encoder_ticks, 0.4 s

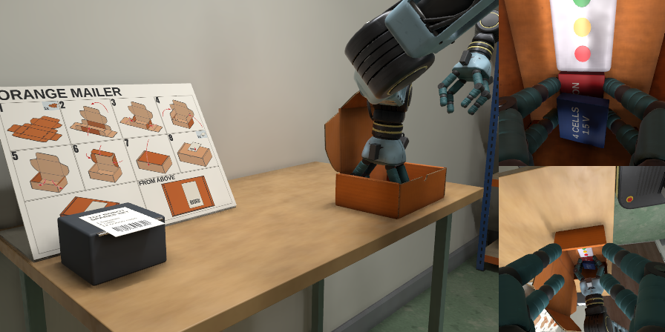R joints -9 80 1 111 105 -72 -154, 408 -320 985, 9 49 -87, -98 19 0, 39, tips 19 -27 131, 19 28 132, -19 27 131, -19 -27 131. L joints 51 11 -83 78 47 -79 68, 442 -9 801, 10 0 -100, -100 1 -10, 40, tips 19 27 131, 19 -29 131, -19 -28 131, -19 28 130. Torso joints 766. Base. Camera -28 841 1057, 70 -69 -19, -70 -71 -1
1949,2959,2058,3307,3241,1233,293,39,19,-27,131,19,28,132,-19,27,131,-19,-27,131,2630,2173,1100,2939,2588,1151,2826,40,19,27,131,19,-29,131,-19,-28,131,-19,28,130,766,0,0,2048

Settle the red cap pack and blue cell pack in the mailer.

1954,2958,2054,3306,3241,1232,293,39,19,-27,131,19,28,132,-19,28,132,-19,-27,131,2630,2173,1100,2938,2589,1151,2826,24,19,20,128,19,-15,127,-19,-15,127,-19,17,128,766,0,0,2048
